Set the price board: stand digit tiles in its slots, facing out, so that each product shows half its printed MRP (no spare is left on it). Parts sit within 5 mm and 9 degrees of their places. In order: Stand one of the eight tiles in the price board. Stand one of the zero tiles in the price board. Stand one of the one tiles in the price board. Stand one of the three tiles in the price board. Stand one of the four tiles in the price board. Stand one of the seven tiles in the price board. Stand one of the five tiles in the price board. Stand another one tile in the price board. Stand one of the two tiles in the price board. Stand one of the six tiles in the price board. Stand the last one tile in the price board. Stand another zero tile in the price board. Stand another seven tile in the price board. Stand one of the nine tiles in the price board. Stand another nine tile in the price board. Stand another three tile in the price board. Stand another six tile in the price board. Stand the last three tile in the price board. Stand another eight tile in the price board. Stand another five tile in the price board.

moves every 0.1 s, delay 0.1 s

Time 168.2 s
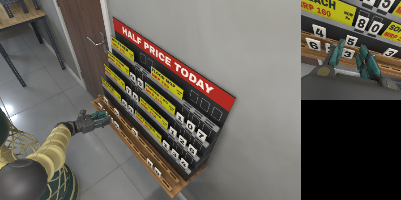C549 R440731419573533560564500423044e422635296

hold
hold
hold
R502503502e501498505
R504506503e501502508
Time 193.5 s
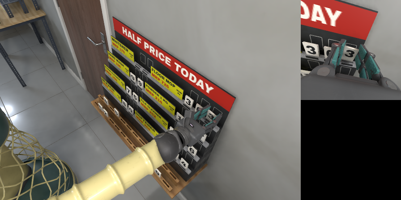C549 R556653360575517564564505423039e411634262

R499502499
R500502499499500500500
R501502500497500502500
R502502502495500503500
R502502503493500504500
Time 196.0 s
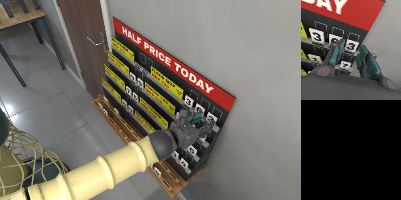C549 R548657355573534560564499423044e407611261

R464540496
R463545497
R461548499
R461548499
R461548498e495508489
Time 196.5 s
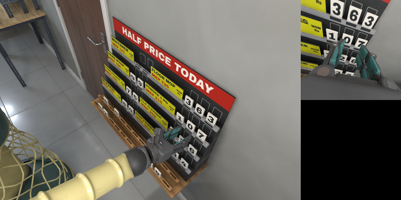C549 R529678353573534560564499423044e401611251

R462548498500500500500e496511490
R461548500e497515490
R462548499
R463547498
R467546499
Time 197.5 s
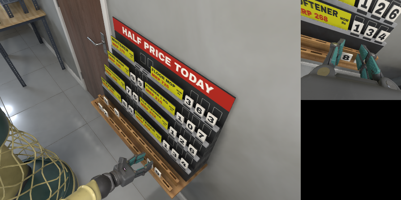C549 R495726351573534560564499423044e399631242

R500511500
R500505500
hold
hold
hold
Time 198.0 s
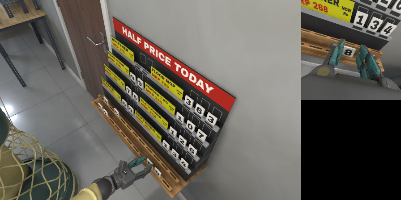C549 R495732351573534560564499423044e399637242

R501503502
R503506504
R506509506
R508510507
R507508507
R505505505
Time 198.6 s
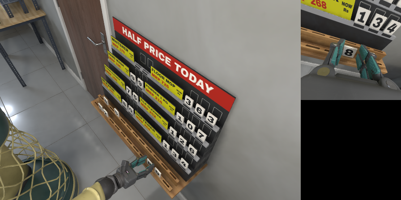C549 R498736353573534560564499423044e401640245

R503502503
R502501502500500500486
hold
hold
hold
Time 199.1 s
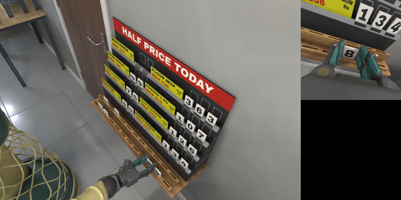C549 R499738355573534560564499423044e403642247

hold
hold
hold
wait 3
R500498500
R500493500
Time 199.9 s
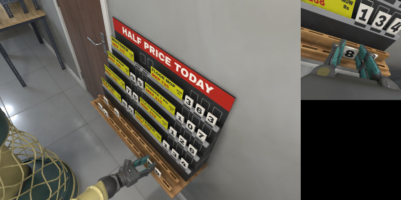C549 R499737355573534560564499423039e403642247

R500485500
R500474500e499476500
R500465500e498468500
R500458501e495463498
R498456505500500500500e496461502
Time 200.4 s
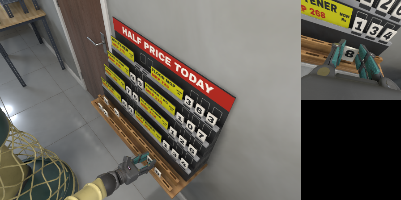C549 R500727355573534560564499423039e402633246

R496456516
R493458530501500499500
R490461542502500499500
R488461549503500499500e511464534
R486462552503500498500
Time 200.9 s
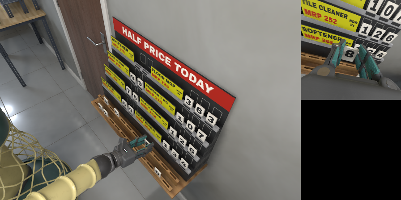C549 R496704366573532561564500423039e402612253

R486463553503500498500
R486463554503500498500e508472538
R486463553504500498500e507472539
R486462554504500498500e505473538
R486462554504500498500e504475539
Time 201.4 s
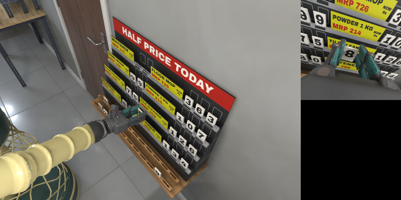C549 R489684395574525562564503423039e407595273

R486463553503500498500e502476540
R486462553503500497500e501477541
R486463552503500498500e499476542
R487465550503500499500e496476542
R491469547502500499500
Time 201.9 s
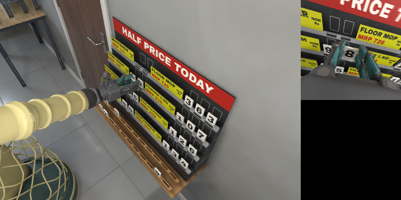C549 R481663423575519564564506423039e407582295

R496474542
R504482535501500499500
R511491529e502499526
R515497520
R514501514
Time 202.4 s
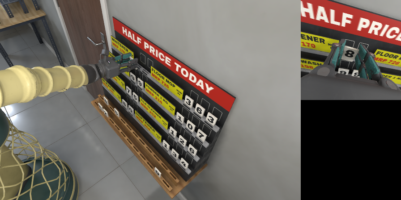C549 R480651445575517564564507423039e406575314

R509501507
R504501503
R501500501
hold
R500500500
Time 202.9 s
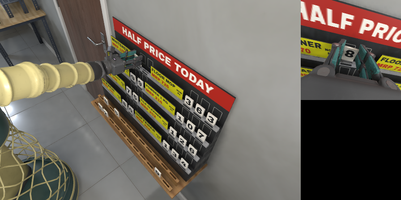C549 R485652449575516564564507424039e407578318

hold
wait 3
R499502500
R498503500
R499503500
R499502500
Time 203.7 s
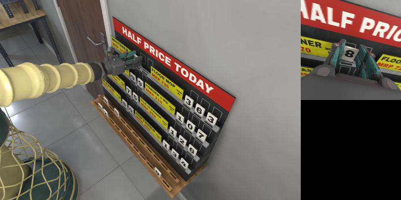C549 R484653449575516564564507424039e408578318

R499502499
R499502498498501500500
R501502499496500502500
R502503501495500504500
R502504502493500505500
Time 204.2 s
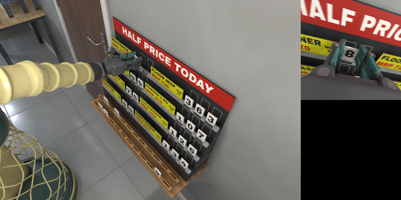C549 R484654449575520564564505423039e407577319

R502505503492500504500
R502504503492500504500
R502503502493500503500
R501503501e490487517
R501502500498501501515e495493510
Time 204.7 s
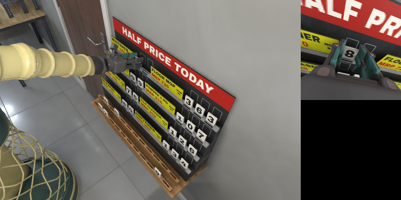C549 R485656450573532561564500423039e401568328

R501501500499500501505e498497504
Re499499502
R499500500
hold
hold
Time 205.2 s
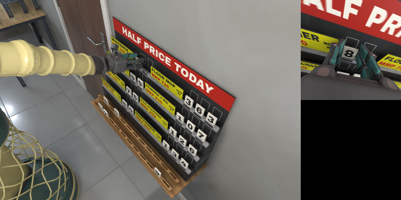C549 R485657450572534560564500423044e400567330

R495498496
R489497492
R483496486
R478500483
R476513482
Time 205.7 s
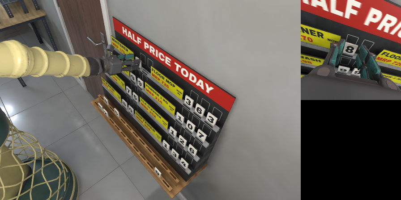C549 R480655446572534560564500423044e398564326

R474528483e508510484
R475543484e515521488
R475553485e520530491
R474558484e523536493
R474559484e523539495
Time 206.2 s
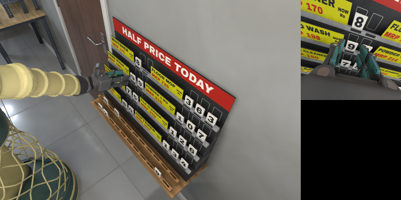C549 R466676437572534560564500423044e404572318

R473559485e523543496
R473560485e521544499
R475556486e519544501
R478553488e517544502
R482547491e514540503
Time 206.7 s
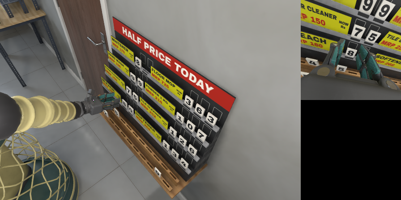C549 R453707428572533560564500423044e415594317

R486540494e511535504
R493530497e508527504
R497522499e505520504
R499514499
R500506500
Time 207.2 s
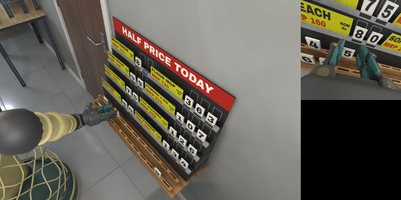C549 R448725426572534560564500423044e421611318

R500502500
hold
hold
hold
R502502502
R503506504
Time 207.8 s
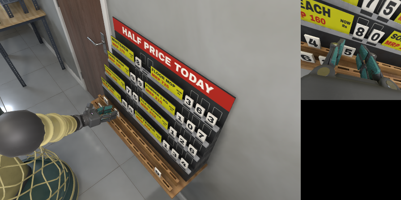C549 R448726426572534560564500423044e421613319

R505509506
R507510507
R507507506
R506505505
R503503503
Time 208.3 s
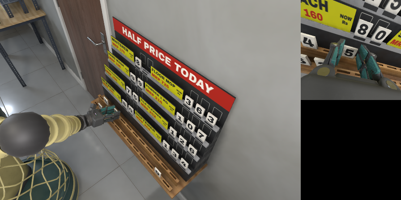C549 R452730429572534560564500423044e422617321

R502501502500500500486
hold
hold
hold
hold
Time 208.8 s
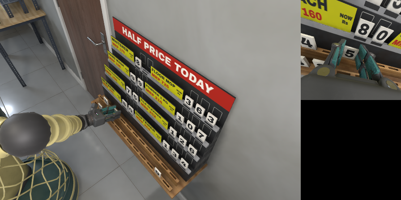C549 R452731430572534560564500423039e422618321

hold
R500499500
R500493500e499493501
R500486500e497486501
R500475499e495478497
R500466498e492470495
R500456498e489461493
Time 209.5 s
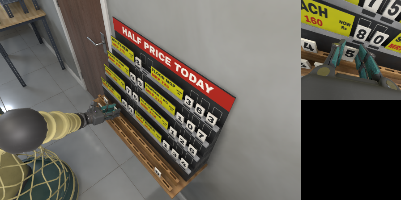C549 R452725430572534560564500423039e421612321

R502450499501500499500e487460489
R511446500502500499500e485460486
R520445500503500498500e485464483
R528444500504500497500e486469481
R531445501505500497500e487475480
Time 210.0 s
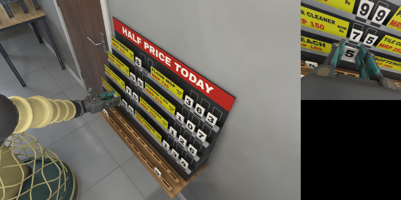C549 R457698429573531561564501423039e414591314

R533446501506500497500e488480480
R533446502506500497500e489483482
R533446501505500497500e489484484
R531449502505500497500e490485488
R530455504504500498500e492488493
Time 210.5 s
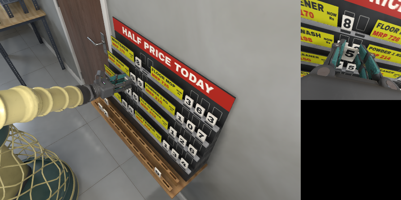C549 R474668430574521563564505423039e408580305

R528463507e495491499
R527476511501500499500e499497506
R524487514501500499500e504503512
R520496514e506507513
R515500511e505507511
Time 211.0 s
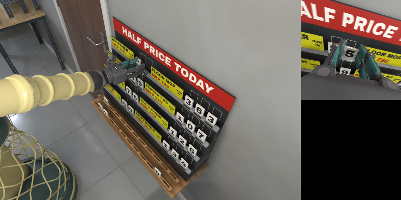C549 R489652434575517564564506424039e406576306

R508501507e504505508
R503500504e502502505
R501500502e501501502
Re500501500
hold
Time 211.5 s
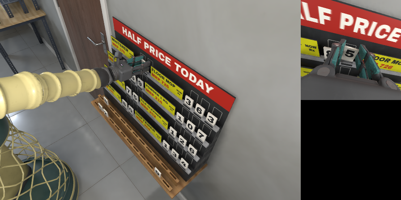C549 R493652438575517564564507423039e408578310

hold
hold
R500501500
R500503499500500499500
R499505499
R499504498500500499500
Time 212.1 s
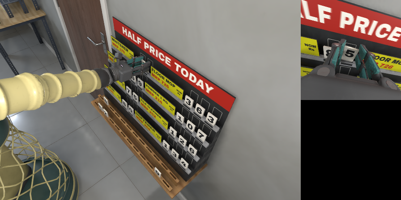C549 R493653438575516564564506423039e408579309

R499503498
R500502499498500501500
R502502501496500503500
R502503502493500504500
R502503503492500505500
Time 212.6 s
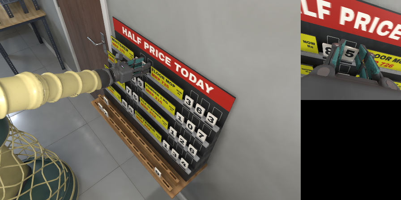C549 R494654438574520564564504424039e408578310

R502504503492500505500e487476526
R501504503493500503500
R501503502495500502500
R501503501497500501515
R500502500499500501505
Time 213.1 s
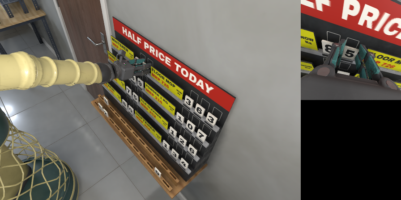C549 R495656439573532561565499424039e402569321

hold
hold
hold
hold
hold
R496498497
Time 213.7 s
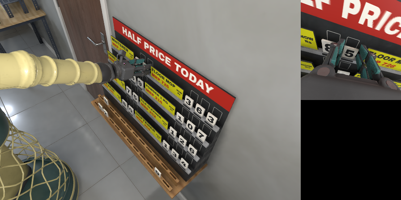C549 R494657439572533561564499424044e402568322

R491496493
R484494487
R478493483500500500509
R470493480e485482483
R463495480499500500526
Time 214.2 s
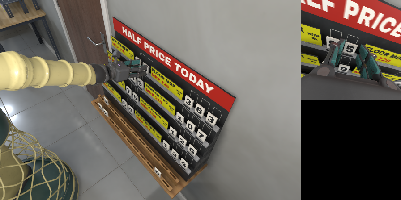C549 R488655434572533561564499424044e399564316

R460498483
R460501486500500500500
R464502489e489489490
R469503491e490489495
R477501494e492492496
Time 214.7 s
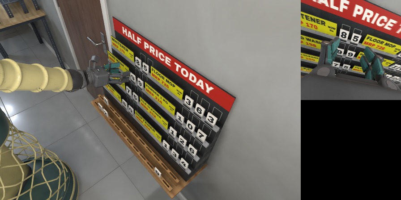C549 R468654425573533561564499424070e391556308

R484501496
R491501497
R495501499
hold
R499500501
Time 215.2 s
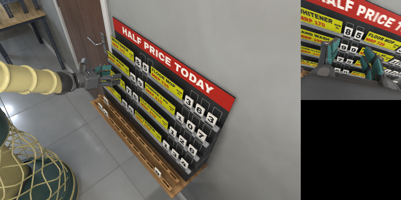C549 R460654423572533561565499424070e389553306

hold
hold
hold
hold
hold
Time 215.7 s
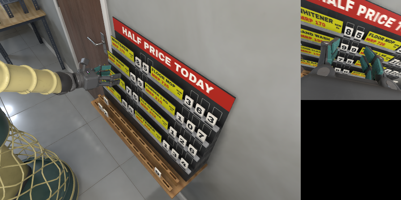C549 R460654423572533561565499424070e389553306

hold
hold
hold
hold
hold
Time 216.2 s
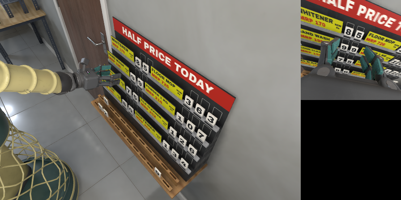C549 R460654423572533561565499424070e389553306

done
